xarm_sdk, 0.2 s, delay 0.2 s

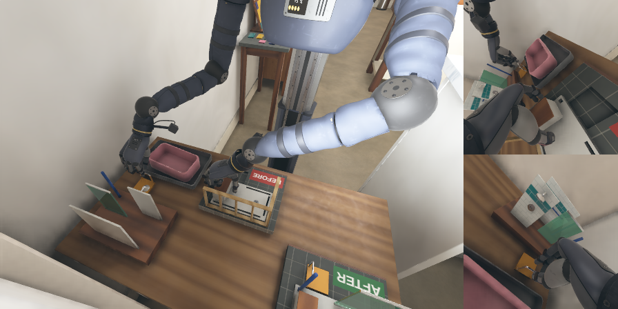R 522 -368 904, 2 -15 -99, 99 15 0, 8, tips 15 30 126, 22 61 128, 5 45 116, -12 45 117, -27 51 108. L 437 -93 885, 14 5 -99, -13 99 3, 75, tips 15 -2 124, 24 -92 125, 7 -91 126, -10 -41 66, -21 -39 59. Base. Camera 784 135 1487, -60 -33 -73, -47 88 -1
right.set_servo_cartesian([522.4, -368.0, 904.1, -179.9, 8.7, 98.4])
right.set_gripper_position(67)
right.move_thumb(14.5, 30.2, 125.7)
right.move_index(21.8, 60.8, 128.2)
right.move_middle(4.6, 44.6, 115.8)
right.move_ring(-11.6, 45.1, 117.1)
right.move_little(-26.6, 51.2, 108.1)
left.set_servo_cartesian([437.3, -93.1, 885.4, 178.4, 8.4, -173.0])
left.set_gripper_position(662)
left.move_thumb(14.6, -1.8, 124.2)
left.move_index(24.0, -91.7, 125.4)
left.move_middle(6.6, -91.4, 125.6)
left.move_ring(-10.3, -40.5, 65.8)
left.move_little(-21.3, -39.1, 59.5)
base.move(0.0, 0.0, 0.0)

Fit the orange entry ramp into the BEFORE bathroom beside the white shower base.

right.set_gripper_position(615)
right.move_thumb(15.3, -12.3, 123.4)
right.move_index(15.4, 105.0, 124.0)
right.move_middle(6.3, 43.3, 75.0)
right.move_ring(-9.8, 38.8, 68.8)
right.move_little(-21.4, 38.9, 61.1)
left.set_servo_cartesian([437.1, -92.9, 885.6, 178.4, 8.4, -173.0])
left.move_thumb(14.6, -1.7, 124.2)
left.move_index(24.1, -91.6, 125.5)
left.move_middle(6.7, -91.6, 125.6)
left.move_ring(-10.3, -40.6, 66.0)
left.move_little(-21.3, -39.6, 59.0)
base.move(-0.1, 0.0, 0.0)
